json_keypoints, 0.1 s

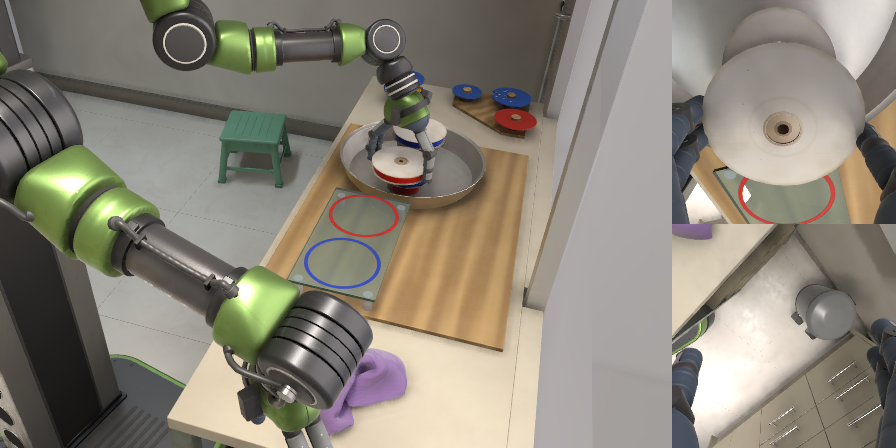R 646 -183 134, 10 -1 -100, 91 -41 9, 126, tips 0 -75 146, 12 74 147, -12 74 147. L 469 486 91, -1 0 -100, 98 -18 -1, 109, tips 0 63 146, 12 -63 147, -12 -62 147. Base. Camera 868 -524 779, -37 70 -62, 87 49 4
{"right": {"points": [634.2, -182.3, 253.9, 579.4, -153.2, 127.8, 711.9, -213.3, 141.0], "thumb": [0.0, -74.8, 145.6], "index": [11.5, 73.6, 146.7], "middle": [-11.5, 73.6, 146.7]}, "left": {"points": [469.7, 486.2, 211.2, 532.1, 474.6, 90.8, 405.7, 498.1, 91.7], "thumb": [0.0, 63.0, 146.2], "index": [11.5, -63.4, 147.1], "middle": [-11.5, -62.0, 147.1]}, "base": [0.0, 0.0, 0.000]}

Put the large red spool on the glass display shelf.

{"right": {"points": [634.0, -182.7, 253.8, 579.2, -153.6, 127.8, 711.7, -213.7, 140.9]}, "left": {"points": [467.0, 420.6, 214.2, 520.7, 404.2, 93.7, 411.5, 437.3, 94.6], "thumb": [0.0, 53.8, 147.7], "index": [11.5, -55.1, 148.7], "middle": [-11.5, -55.5, 148.5]}, "base": [0.0, 0.1, 0.000]}
